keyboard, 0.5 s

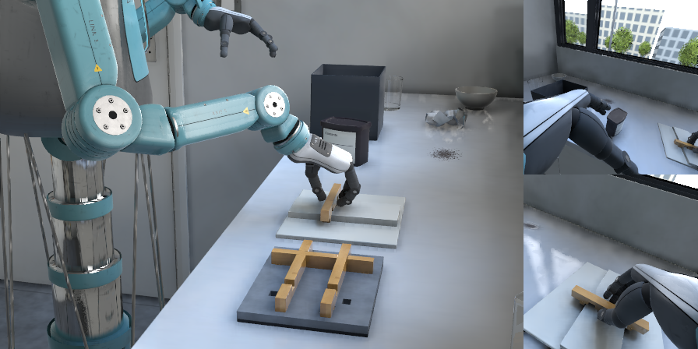R 124 431 1246, 10 91 39, 97 0 -24, 20, tips 15 29 125, 22 65 126, 4 64 126. L -30 229 1641, 30 63 -71, -92 1 -38, 96, tips 15 12 123, 21 -106 124, 4 -106 125. Base. Camera 472, 0 30 95, 100 0 0

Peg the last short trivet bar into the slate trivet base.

R> x20 thumb 0 2 -1 index 0 -3 -1 middle 0 0 -1
